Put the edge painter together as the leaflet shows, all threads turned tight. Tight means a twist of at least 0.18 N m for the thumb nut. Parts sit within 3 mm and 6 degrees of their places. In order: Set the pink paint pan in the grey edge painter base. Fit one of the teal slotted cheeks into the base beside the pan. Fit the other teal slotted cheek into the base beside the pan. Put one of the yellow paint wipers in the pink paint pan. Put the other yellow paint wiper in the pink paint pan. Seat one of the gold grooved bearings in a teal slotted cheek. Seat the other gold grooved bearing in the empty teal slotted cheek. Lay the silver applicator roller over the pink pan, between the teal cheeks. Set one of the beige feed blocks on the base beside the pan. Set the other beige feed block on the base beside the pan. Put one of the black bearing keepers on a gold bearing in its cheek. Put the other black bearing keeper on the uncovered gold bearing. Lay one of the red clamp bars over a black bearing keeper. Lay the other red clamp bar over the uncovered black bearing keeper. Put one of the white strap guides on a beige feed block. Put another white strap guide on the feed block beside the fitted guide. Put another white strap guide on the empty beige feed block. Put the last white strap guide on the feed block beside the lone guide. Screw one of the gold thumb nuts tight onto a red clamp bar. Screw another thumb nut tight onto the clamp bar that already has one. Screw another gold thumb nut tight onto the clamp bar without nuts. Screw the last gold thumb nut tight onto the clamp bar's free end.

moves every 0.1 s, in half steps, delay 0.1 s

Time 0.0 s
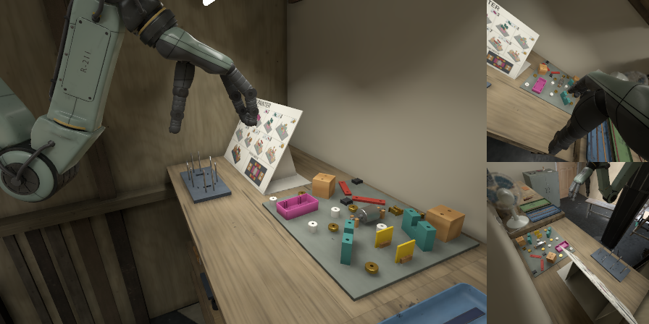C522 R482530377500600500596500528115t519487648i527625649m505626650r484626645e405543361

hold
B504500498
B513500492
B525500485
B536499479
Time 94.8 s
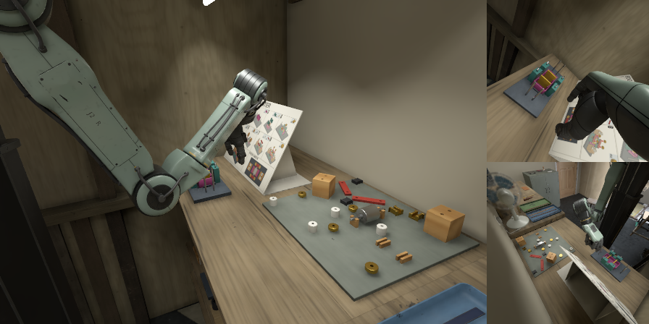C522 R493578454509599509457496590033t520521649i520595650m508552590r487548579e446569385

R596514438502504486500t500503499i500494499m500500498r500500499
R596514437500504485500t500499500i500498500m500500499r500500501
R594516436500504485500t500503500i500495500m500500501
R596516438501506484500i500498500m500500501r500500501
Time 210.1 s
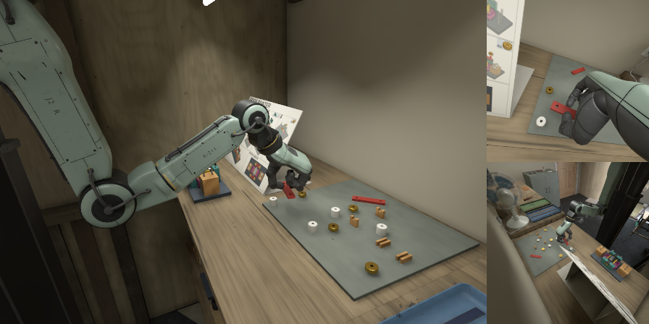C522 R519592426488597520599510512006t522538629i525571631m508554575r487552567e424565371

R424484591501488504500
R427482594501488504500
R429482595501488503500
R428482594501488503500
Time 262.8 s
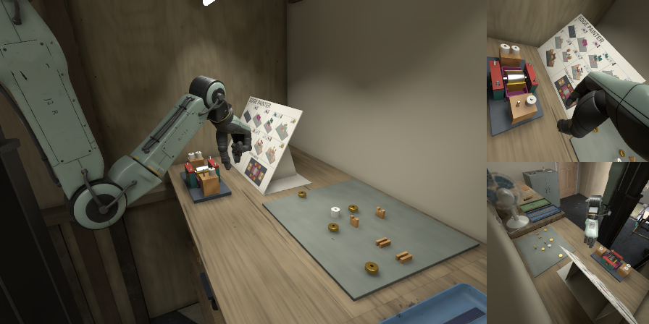C522 R491580446498600502549499587022t519528648i520585650m508552589r487549580e421566372

R598514450499506497500
R596514449499506497500
R596514449498506499500
R598514450499506497500
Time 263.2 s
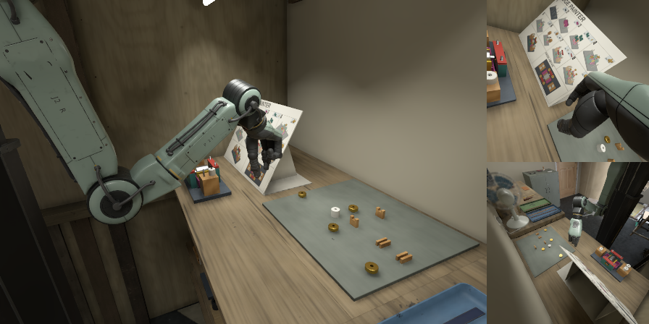C522 R513583435498600502553500585022t519528648i520585650m508552589r487549580e432564374

R598514450499506497500
R596514449499508497500
R596516449497508497500
R596520451499506497500
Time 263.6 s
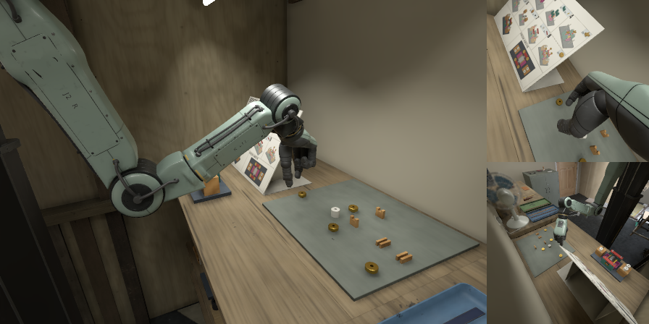C522 R534587423499600501557500582022t519528648i520585650m508552589r487549580e445560374

R593524454499506497500
R583528457499506497500
R565532467499504497500
R545536477
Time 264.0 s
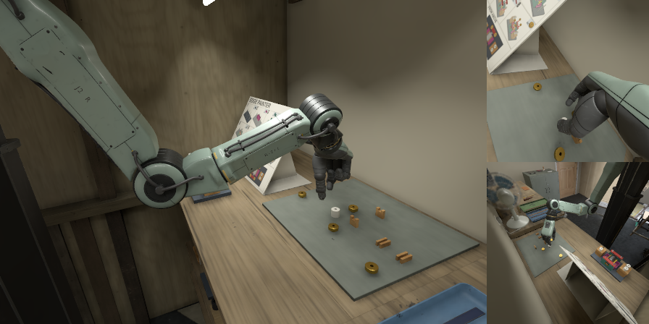C522 R553593414499600501560500580022t519528648i520585650m508552589r487549580e457556372

R522532490499502497500
R504524499
R497512503
hold
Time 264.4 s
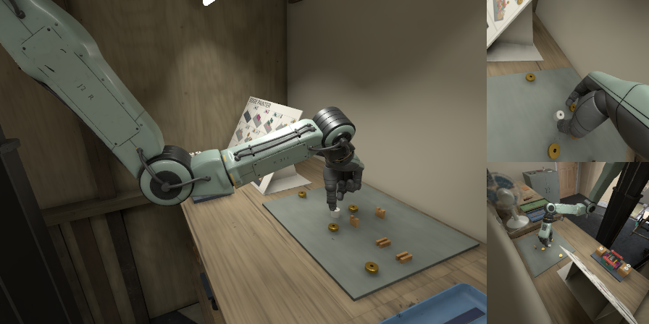C522 R556598412499600500560500580022t519528648i520585650m508552589r487549580e458555372

hold
hold
hold
R500508500t500503500i500496500
R500518500500498500500t500504500i500495500
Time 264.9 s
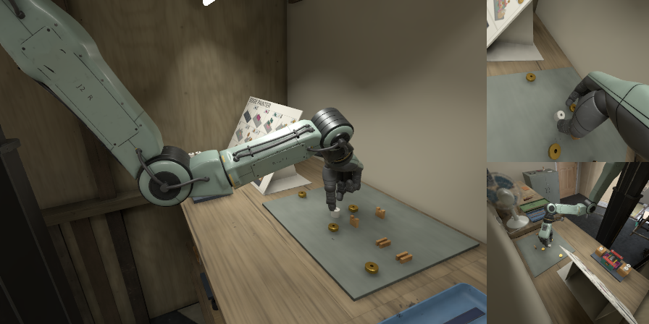C522 R556598413500600500560500580022t519528648i520585650m508552589r487549580e458555372

R500526500t500504500i500495500
R500530500t500504500i501494500
R500526500t500503500i501494500
R498516499t500503500i501494500
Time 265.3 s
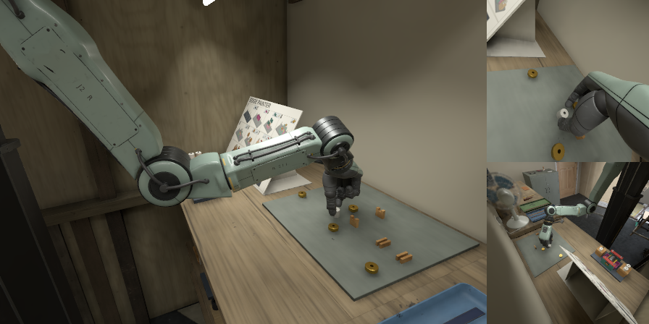C522 R555604413500600500559500580014t520533648i521578650m508552589r487549580e457555372

Rt500503500i500495500
Rt500504500i500495500
R500500500t500499500i500498500
Rt500504499i501494498m500500499r500500499
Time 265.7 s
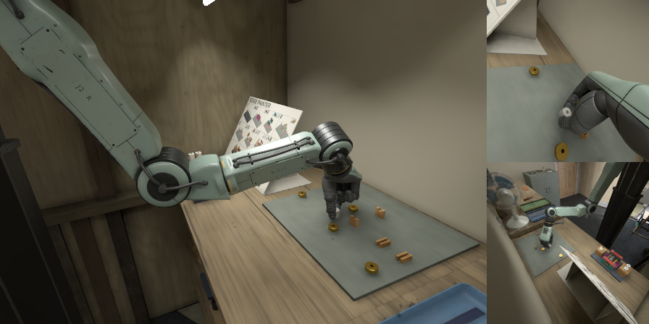C522 R555605413500600500560500580009t520535649i521573651m508552590r487549580e457556372

Rt501509497i502490496m500500496r500500496
Rt501513497i502489496
Rt501513497m500500496r500500496
Ri501489497m500500496r500500497
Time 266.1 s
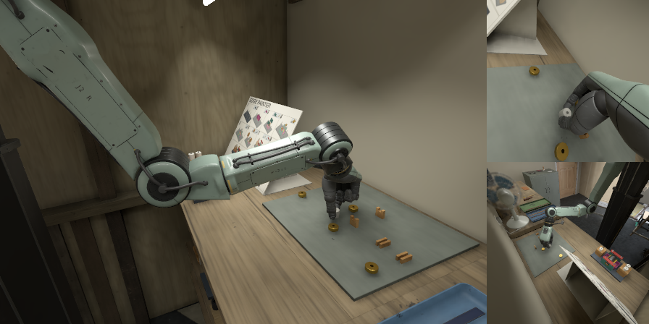C522 R555606413500600500560500580008t519535648i522571650m508552586r487549576e457556372

Rm500500496r500500497
Rt502512497m500500496r500501497
R500498500
R500488500t503512497m500500496r500501497
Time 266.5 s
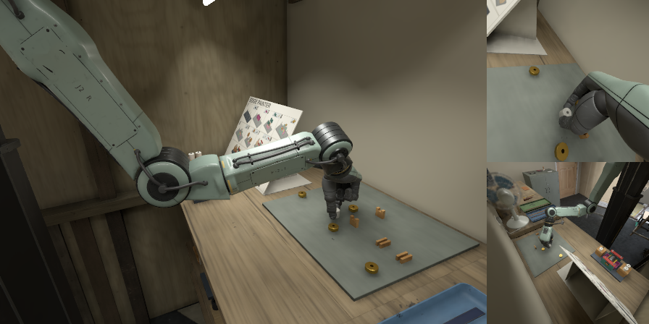C522 R555606413500600500560500580007t519536648i521572650m508553581r487549572e457556372

R495474503
R475462511500496500500m500500497r500501497
R453456523500490500500m500501498
R428456534500486500500
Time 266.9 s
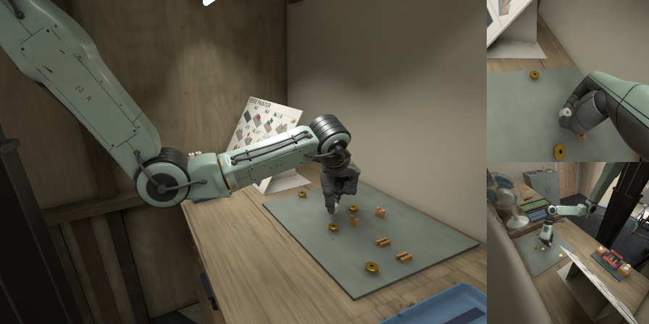C522 R552599414500600500558500582008t519536648i521572650m508553577r487550569e454557372

R411462541499484502500m500501499r500501499
R404468545499482502500
R401472546499482502500
R401476546499482502500
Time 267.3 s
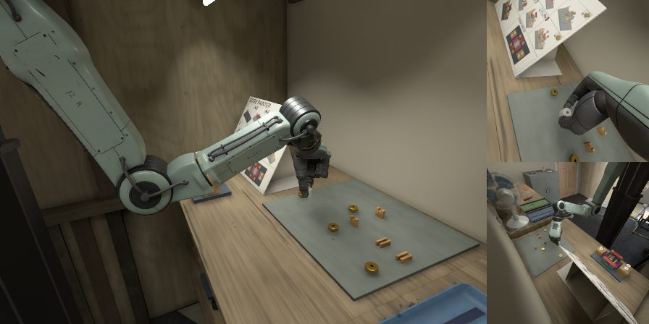C522 R532591423501600500547500588008t519536648i521571650m508554576r487552568e442561373

R401476546501480503500
R401476546501480503500
R401476546499482502500
R401476548499482502500
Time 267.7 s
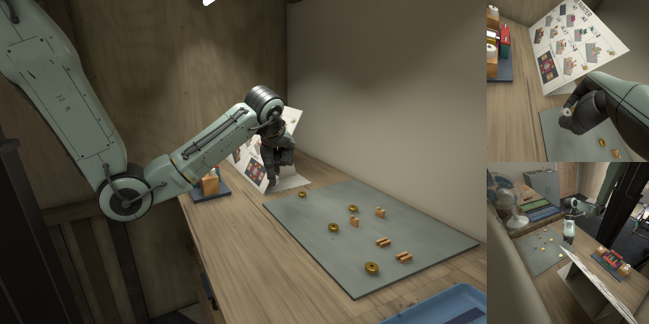C522 R513586432501600500536500593008t519536648i521571650m508554576r487552568e434564373

R401478548501480503500
R399478545501480503500
R399476545501482503500
R399480547501482503500
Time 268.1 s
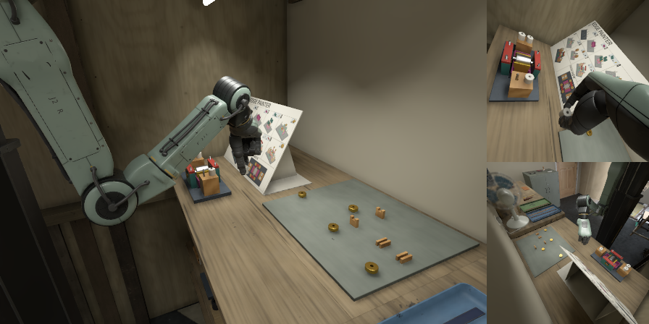C522 R491581442502600499523500597008t519536648i521572650m508554576r487552568e425565373

R401482548501480503500
R406490543499482502500
R418498539499484502500
R438510528501488503500
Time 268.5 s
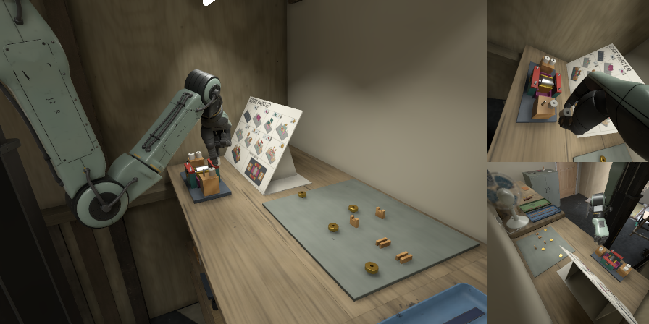C522 R470577452502600499509501600008t519536648i521571650m508554576r487552568e419566372

R458520518501492503500
R478522510
R494520504
R500512500
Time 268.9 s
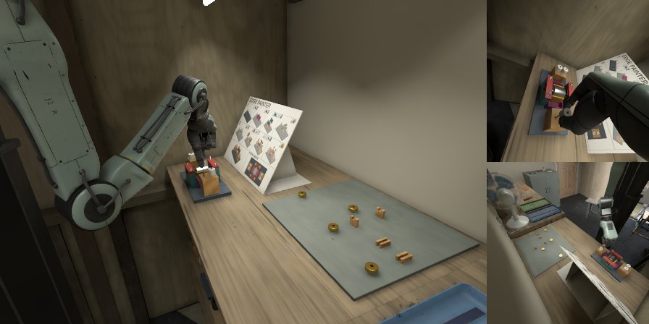C522 R460581457501600499503501600008t519536648i521572650m508554576r487552568e416566370

R500504500502500501500
R500500500
hold
hold
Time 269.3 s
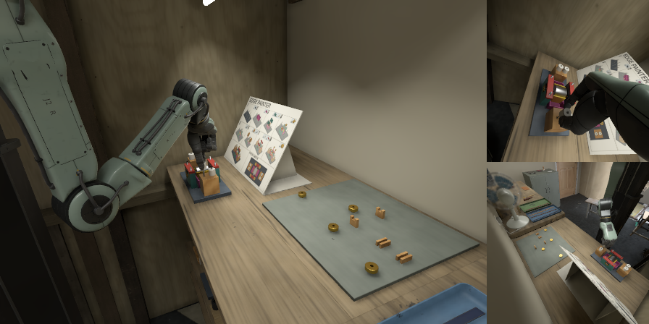C522 R460582457501600500503500600008t519536648i521572650m508554576r487552568e416566369

hold
R498500499505500497500
R499502497508500496500
R499506497505500497500
R498510499
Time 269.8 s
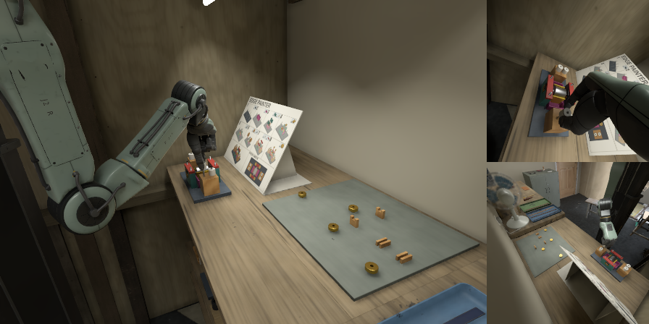C522 R460582457502600503503497600008t519536648i521572650m508554576r487552568e413566367

R500510500
R500510500
R500510500
R500510500
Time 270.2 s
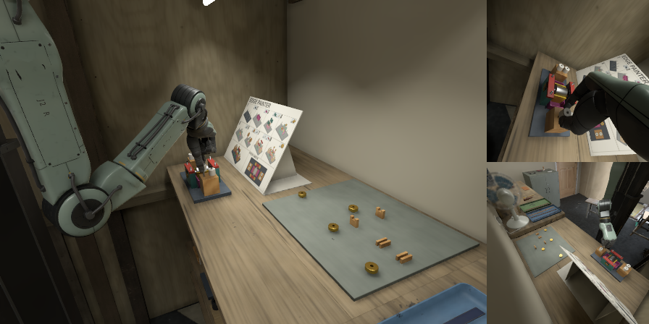C522 R460584457503600503503497600008t519536648i521572650m508554576r487552568e413566366

R500510500
R500510500
R500512500
R500512500
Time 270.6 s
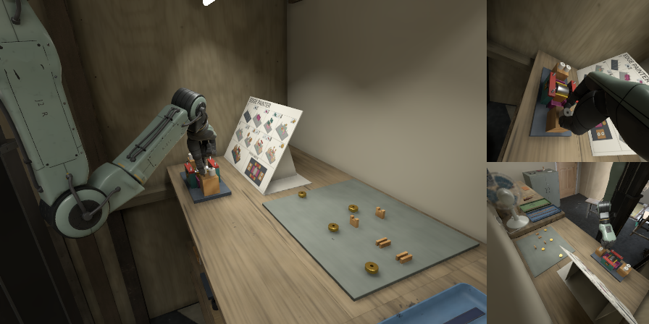C522 R460586457503600503503497600008t519536648i521571650m508554576r487552568e412566365

R500510500
R500508500
R500506500
hold
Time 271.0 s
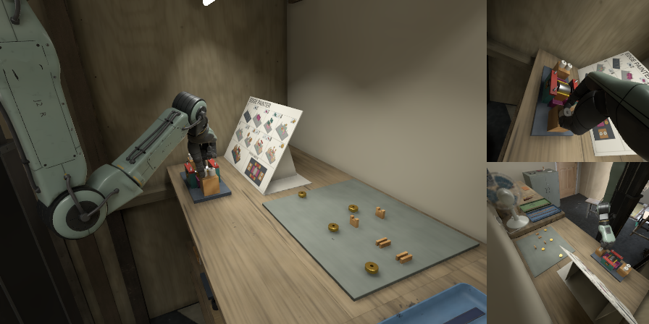C522 R460589457503600503503497600008t519536648i521571650m508554576r487552568e411566364

hold
Rt502509498i501492498
Rt501503499i501497499
R500502500t500499500i500500499
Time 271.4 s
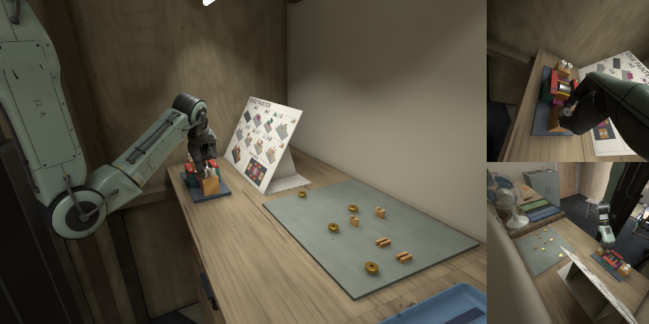C522 R460589457503600503503497600008t519535648i521572650m508554576r487552568e411566364

Ri500501500
Rt500499500
Rt500499500i500501500
Rt500497500i499503500
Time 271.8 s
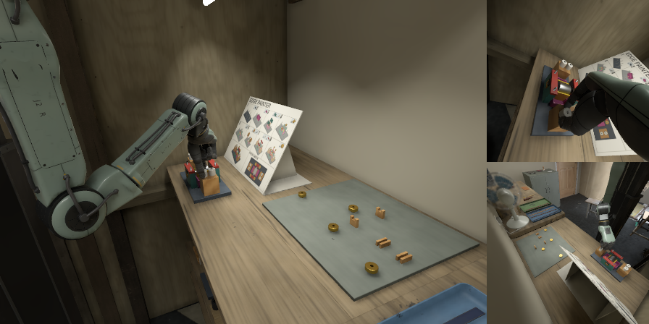C522 R460589457503600503503497600011t519534648i521574650m508554576r487552568e411566364

Rt500495500i499508500m500499503r500499503
Ri499507500m500498505r500499506
Rt500499500m500499509r500499506
Rm500501506r500499507
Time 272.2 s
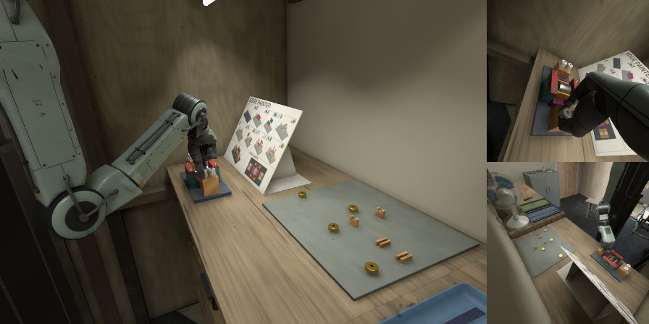C522 R460589457503600503503497600018t519529648i520581650m508552580r487550572e411566364

Rt501502500m500500504r500499506
Rm500500503r500498505
Rm500500503
Rm500500503
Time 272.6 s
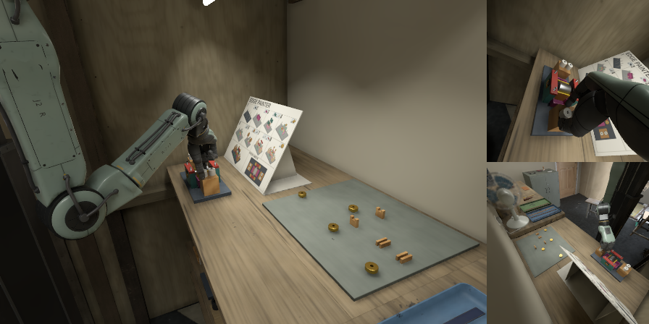C522 R460589457503600503503497600017t519531648i520582650m508552586r487549579e411566364

R500498500m500500503
R500494500
R500484500
R500476500
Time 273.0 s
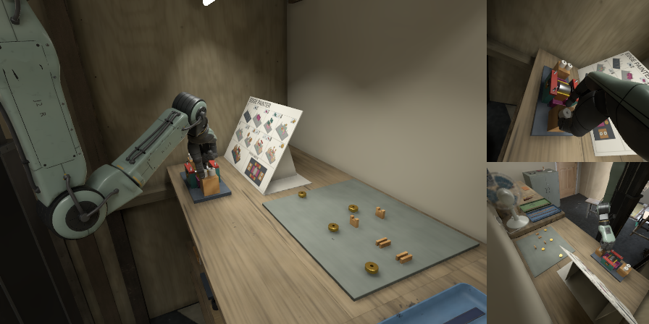C522 R460588457503600503503497600017t520531648i520582650m508552589r487548580e412566365

R500474500
R500478500
R500486500
hold
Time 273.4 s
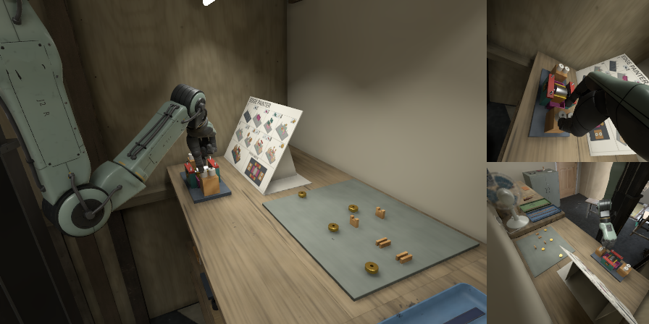C522 R460583457503600503503497600017t520531648i520582650m508552590r487548580e413566366

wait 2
Rt500499501i500502501m499500501
Rt499490502i500512502m499501510
Rt499474503i501526502m498515539
Rt500467500i505534499m498551556
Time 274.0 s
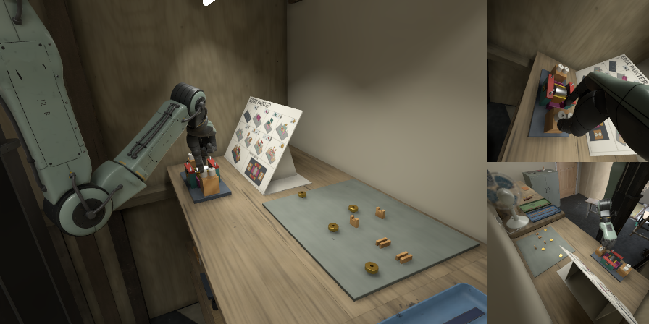C522 R460583457503600503503497600035t519520651i520595652m507553605r487548580e413566366

Rt501468497i509529497m499567545
Rt501480496i507517497m501549519
Ri506508498m503526501
Rm502512500
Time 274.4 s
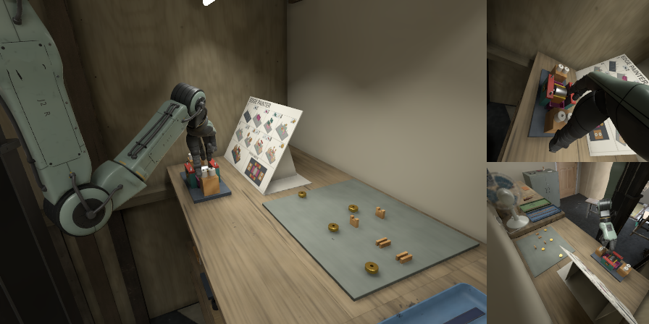C522 R460583457503600503503497600112t520489648i529624649m507616650r487548580e413566366

Rm501508500
hold
hold
Ri500502499
hold
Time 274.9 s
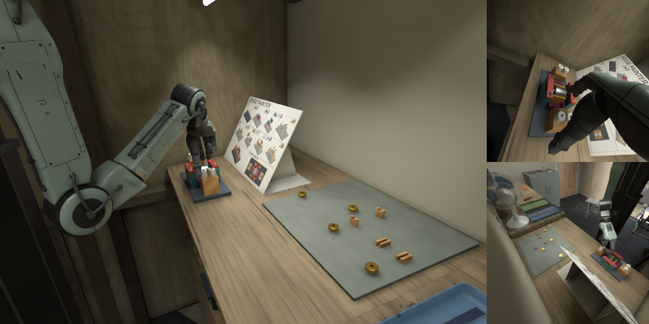C522 R460583457503600503503497600115t520487648i531623650m508626650r487548580e413566366

hold
hold
hold
R501490498t500506501i500501499m500498500
R506478496500502500500t500510501i500498499m500495500
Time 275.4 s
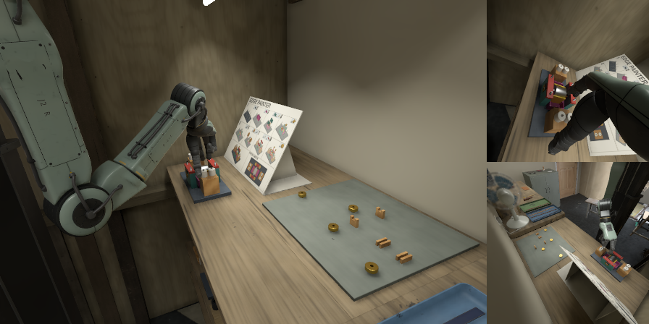C522 R460583457503600503503497600115t520488648i531620651m508626650r487548580e413566367

R525476483500510500500t500512501i500495499m500492500
R546482469500520500500t500511500i500493499m500490500
R569492455499530502500t500510500i500492499m500489500
R586502448497536501500t499510500i500491500m500489500
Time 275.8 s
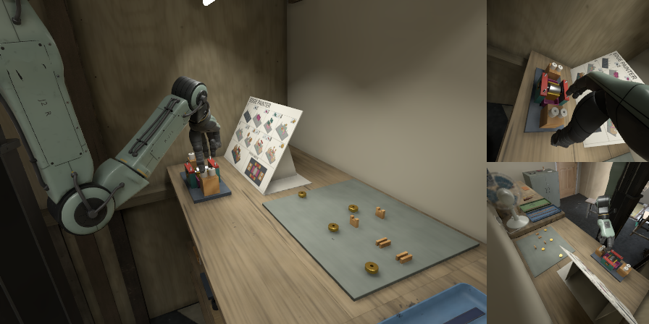C522 R467578452503600503514496599093t520502649i530613650m508616650r487548580e414566367

R596512449497538501500t499511500i500490500m500489500
R599518454498540499500t500511500i500489500m500489500
R603520462498542499500t500510500i500489500m500489500
R606522471498542499500t500509500i500489500m500489500
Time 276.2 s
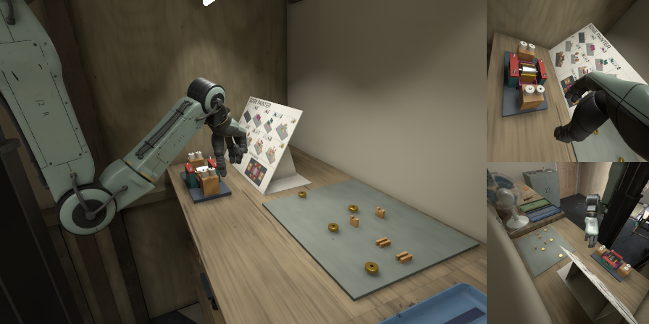C522 R488581441501600502542498591066t519515649i530599650m508601650r487548580e418566369

R607524482498540499500t500508500i500490500m500489500
R609524493498540499500t500507500i500495500m500490500
R610524504498540499500t500502500i500495500m500495500
R608526512498540499500t500502500m500497500
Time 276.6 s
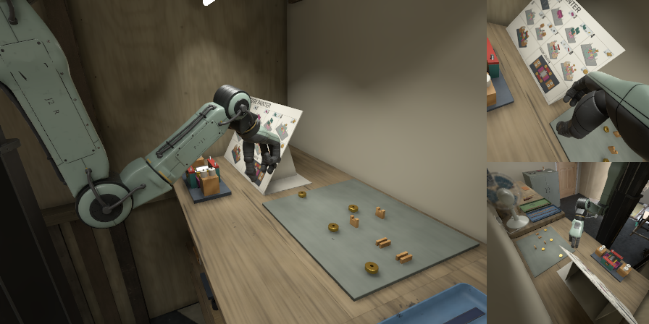C522 R512586437500600501568500573045t519525649i530589650m508588650r487548580e429564374

R602530516499538497500
R593534519501534498500t500501500
R572538517501526498500t500502500i500498500m500499500
R549538512499518496500t500501500i500499500
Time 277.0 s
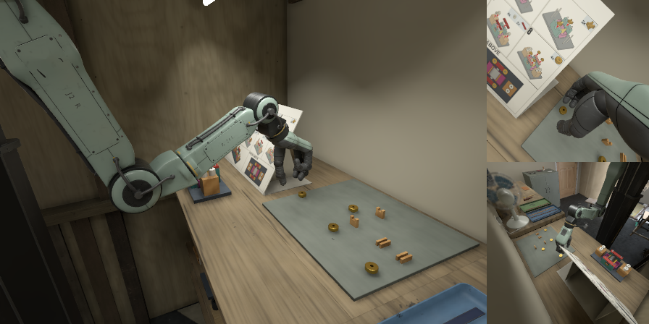C522 R533594441498600500585501552041t519526649i530586650m508586650r487548580e440561381

R523532507
R507522504501502498500
R499512502
hold
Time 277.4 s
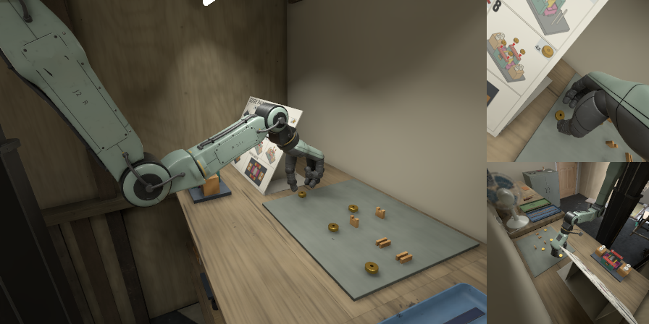C522 R538600442499600500588501547040t519527649i530585650m508586650r487548580e441561382

hold
hold
hold
R500508500t500504500i500496500m500497500
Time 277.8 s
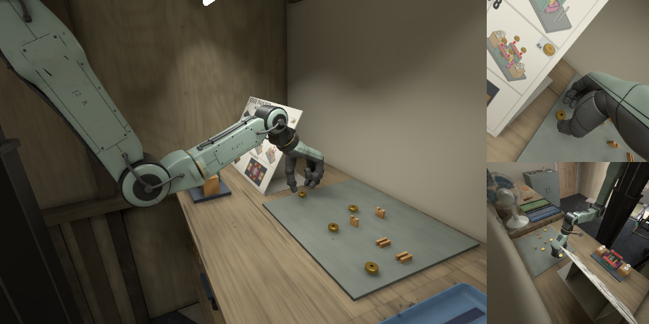C522 R538600442500600500588500547040t519527649i530585650m508586650r487548580e441561382

R502516501t500505500i500495500m500495500
R500524500t500505500i500494500m500495500
R500526500t500505500i500494500m500495500
R500520500t500505500i500494500m500495500
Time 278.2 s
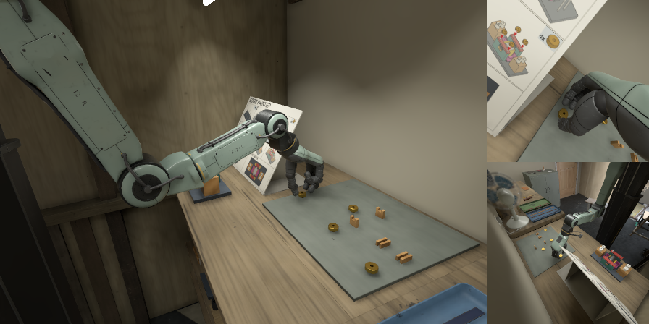C522 R538605442499600500588500547028t520532649i530578650m508580650r487548580e441561381

R500512500t500505500i500494500m500495500
R500506500501500498500t500504500i500494500m500495500
Rt500502500i500494500m500495500
Rt500500499i500499500m500495500
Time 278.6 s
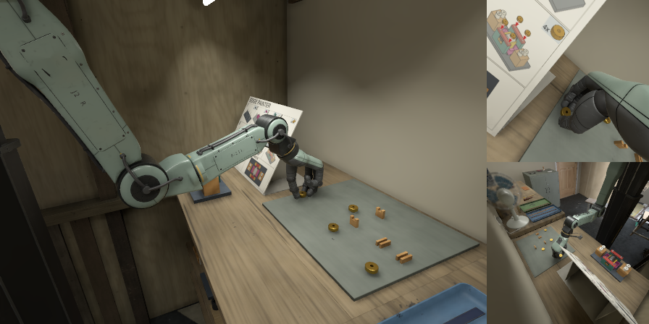C522 R538606442500600500588500547019t520536649i531572651m508574650r487548580e440561381

Rt500505499i500497499m500499499
Rt501511497i499495498m500497498r500501498
Rt501517495i499492497m500495497r500500496
Rt501517495m500494497
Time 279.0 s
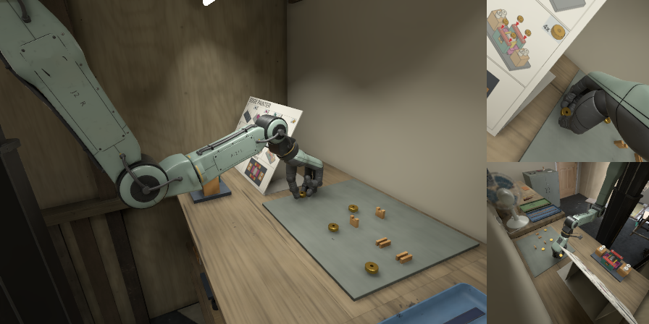C522 R538606442500600500588500547017t520537649i531571650m508573650r487549578e440561381

Ri499492497r500500496
R500498500t502515496m500493497r500500497
R498488499r500500497
R492476498r500501497
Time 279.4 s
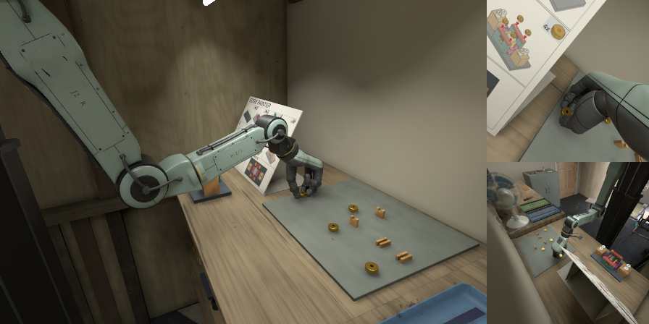C522 R538605442500600500588500547015t519538648i531571650m508573649r487548573e440561381

R468466488500492500500
R440462478500484500500r500501497
R413460476500476500500
R395464479498470499500r500501497
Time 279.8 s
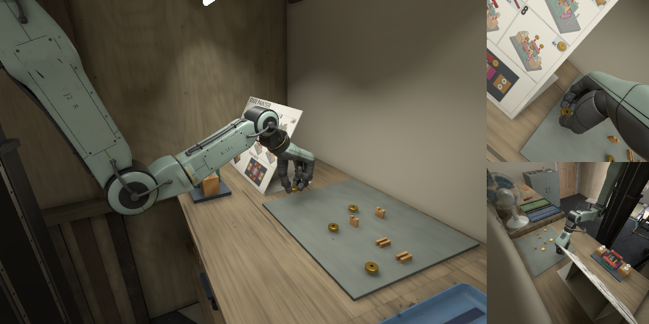C522 R526597438501600500582499557015t519538648i531571650m508573649r487550570e431564376

R389466498498464499500
R390468521499458502500
R401472548499456502500r500501499
R410474570499454502500
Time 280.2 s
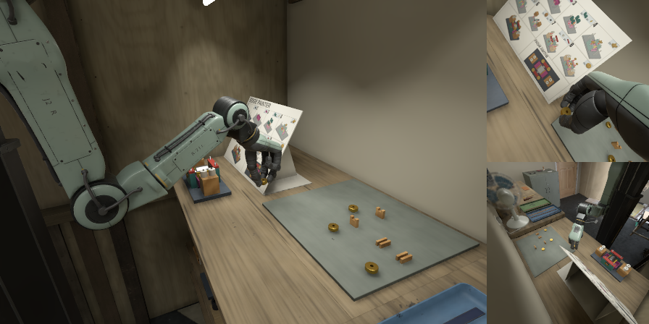C522 R503590442503600500562498578015t519538648i531571650m508573649r487551568e420566371

R420474585499454502500
R426472592500456500500
R431474595502456501500
R431474597501454503500
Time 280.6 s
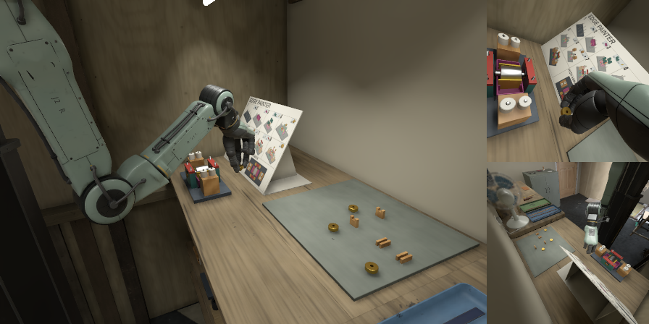C522 R486585461503600500532499595015t519538648i531571650m508573649r487551567e424565377

R429474597502454501500
R428478594502456501500
R427484588502458501500
R432490579504460501500
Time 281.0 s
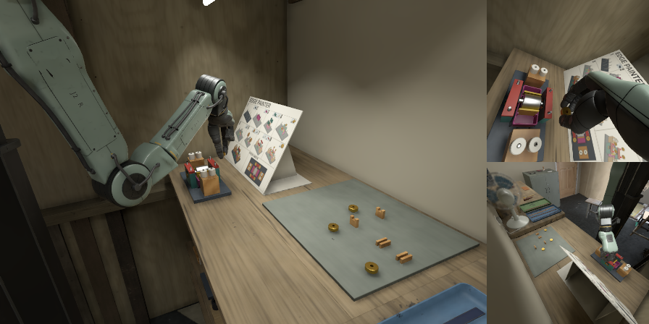C522 R470580482504600501500499600015t519538648i531571650m508573649r487551567e429562388

R445504560504468501500
R462516540502478501500
R479522520502488501500
R493520508
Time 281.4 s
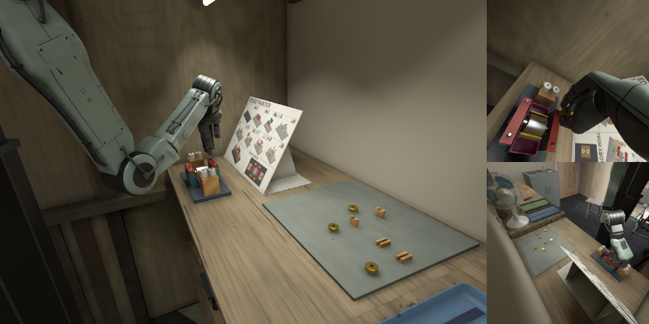C522 R462582491504600502482499598015t519538648i531571650m508573649r487551567e429561393

Rt503515496
R500502500
hold
hold
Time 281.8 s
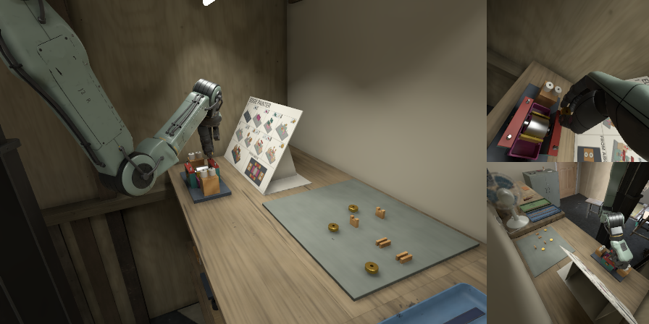C522 R461585491503600503482498598015t520538648i531571650m508573649r487551567e429561393

hold
R502500501499500504500
R504502501494500511500
R504504501493500510500
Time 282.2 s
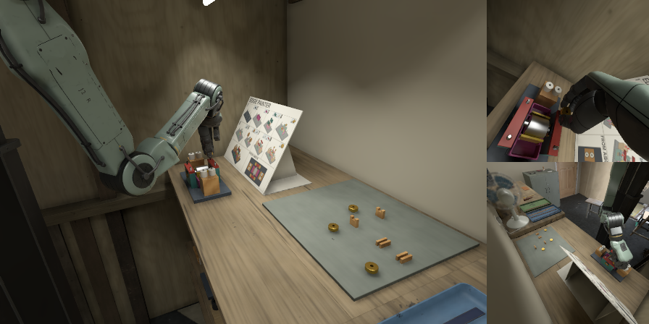C522 R461585491499600501482499598015t521538648i531571650m508573649r487551567e430560394

R503508499
R501508498
R500506500
R500506500
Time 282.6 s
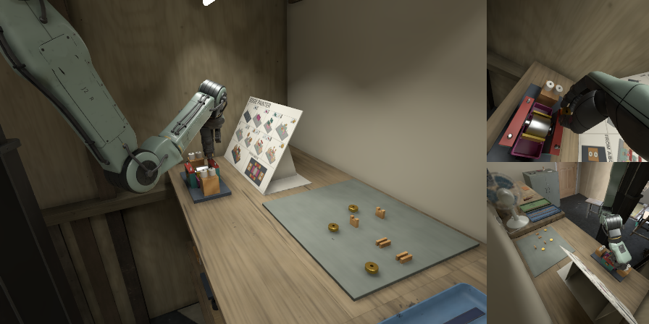C522 R462586491498600499482500598015t521538648i531571650m508573649r487551567e431560395

R500506500
R500504500
hold
hold
